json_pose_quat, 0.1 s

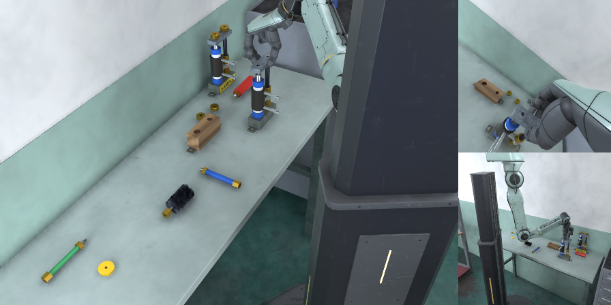R 501 196 221, 1 -1 -100, 54 84 0, 26, tips 19 31 148, 30 76 149, 9 77 149, -13 51 68. Base. Camera -738 289 952, 75 1 -66, -1 -100 -3
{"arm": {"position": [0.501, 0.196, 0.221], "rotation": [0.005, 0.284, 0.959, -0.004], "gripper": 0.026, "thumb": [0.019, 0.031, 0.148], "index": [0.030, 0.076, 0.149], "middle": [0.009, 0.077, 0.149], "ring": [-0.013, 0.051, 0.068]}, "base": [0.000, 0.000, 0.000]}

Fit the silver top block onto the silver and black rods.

{"arm": {"position": [0.501, 0.196, 0.220], "gripper": 0.012, "thumb": [0.022, 0.055, 0.141], "index": [0.029, 0.065, 0.146], "middle": [0.007, 0.066, 0.145]}}
